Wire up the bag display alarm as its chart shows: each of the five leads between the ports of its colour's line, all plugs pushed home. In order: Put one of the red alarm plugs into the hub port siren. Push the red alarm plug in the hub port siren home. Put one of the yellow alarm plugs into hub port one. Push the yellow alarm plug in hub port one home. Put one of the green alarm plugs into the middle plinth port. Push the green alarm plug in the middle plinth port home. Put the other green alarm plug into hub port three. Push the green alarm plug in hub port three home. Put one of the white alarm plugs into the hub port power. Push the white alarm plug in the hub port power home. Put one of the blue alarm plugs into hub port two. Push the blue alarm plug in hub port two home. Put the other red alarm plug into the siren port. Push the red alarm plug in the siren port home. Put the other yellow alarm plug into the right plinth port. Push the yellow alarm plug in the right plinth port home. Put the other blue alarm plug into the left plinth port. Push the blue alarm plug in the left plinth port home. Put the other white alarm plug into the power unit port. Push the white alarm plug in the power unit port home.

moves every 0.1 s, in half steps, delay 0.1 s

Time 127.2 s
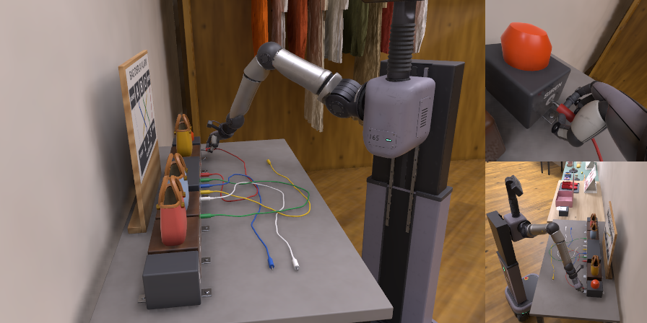C520 R463636640453587488474499597006t515526590i515550591m506538553r492537547e525539595

R533496501t500495501i500504500
R545492500t499497500i499503500e515480508
R541492502t500499500i500503500m500499504r500499503
Rt500501500m500498506r500498505
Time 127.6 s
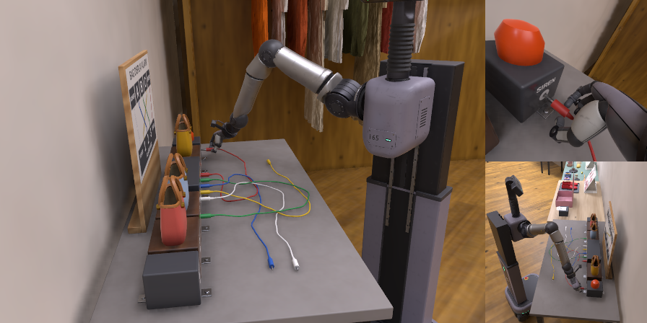C520 R468636640453587488474499597011t514522590i515554591m506537553r492536547e527537596

Ri500502500m500499507r500498506
Rt500504500i500496500m500500506r500499506
Rt500505500
Ri500495500
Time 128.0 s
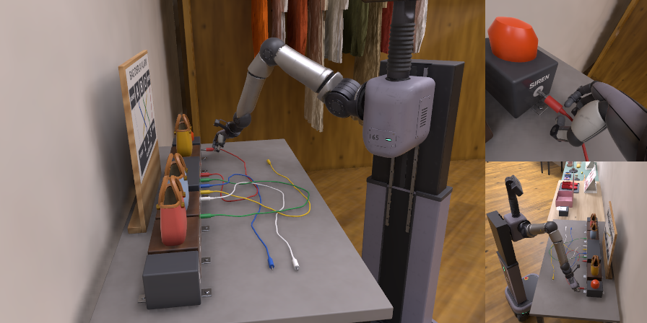C520 R470636640453587488474499597006t515525590i515553591m506536561r492534555e528536597

Rt500503500i501495500
Ri501495500
Rt500502500i501495500
Rt500502500i500495500
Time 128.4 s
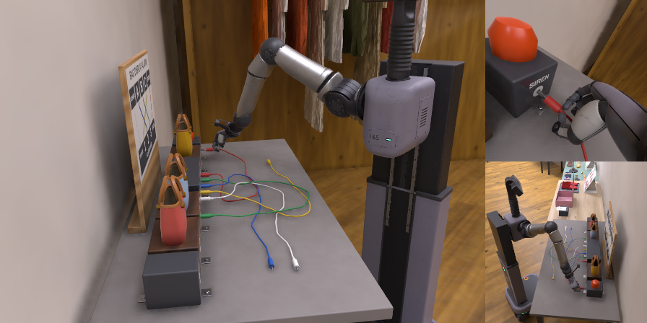C520 R470636640453587488474499597001t515528591i516548592m506536562r492534556e528536597

Rt500498500i500495500
Ri501495499
Rt500503499i500498499
Rt500508497i501495496m500500498r500500498
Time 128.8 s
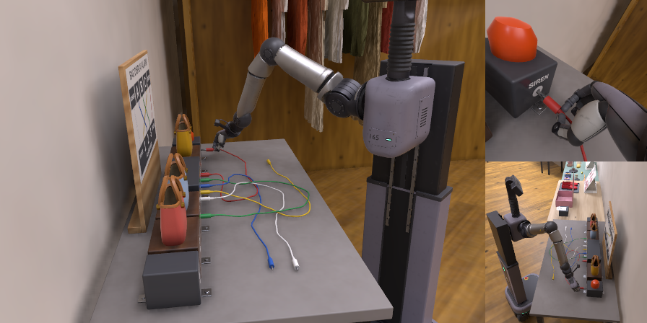C520 R470636641453587488474499597001t515527591i516544592m506536562r492534556e528536597

Rm500500497
Rr500500497
Ri501495497m500500497
Rt500507497i501494496r500500498
Rt501507497i502493496m500500497r500500498
R499498498t501508496i502492495r500500498
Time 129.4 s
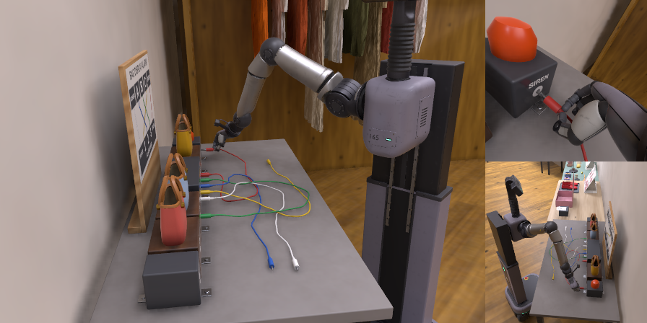C520 R470636640453587488474499597000t515529590i516545592m506536557r492534552e528536597

R493498498t501509496i501491494m500500497r500500498
R486498496t499510495i499490493r500500498
R481498493r500500498
R479498494m500501499r500501498
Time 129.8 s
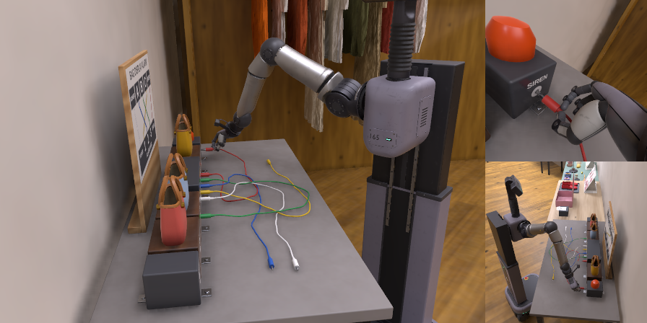C520 R470636641453587488475499597000t516530590i517545592m506536554r492534549e527536596

R476498494m500501499
R475498493
R477498491m500501499r500501499
R472498490
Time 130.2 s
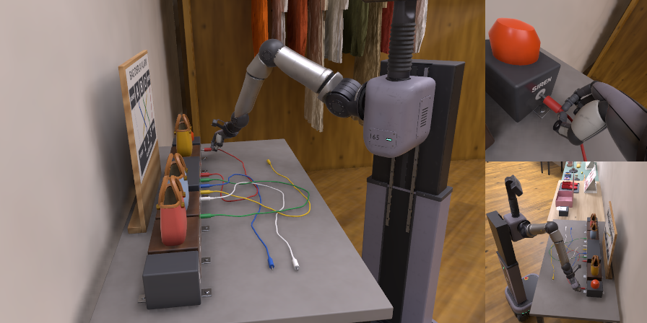C520 R468636641453588488475499597000t515530590i516545592m506537553r492535548e526537596

hold
hold
R478498490
hold
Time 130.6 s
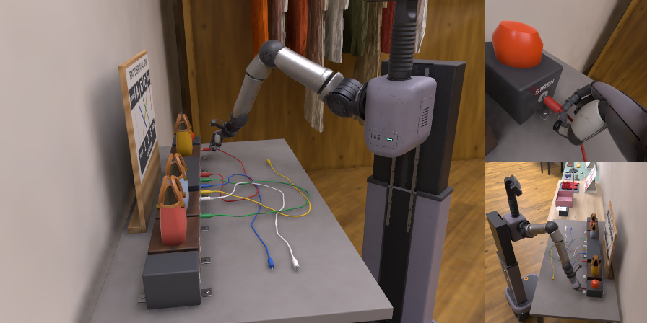C520 R466636640453587488475499597000t515530589i516545592m506538553r492536547e525538595

hold
hold
R485498492
R482498492
R478498490
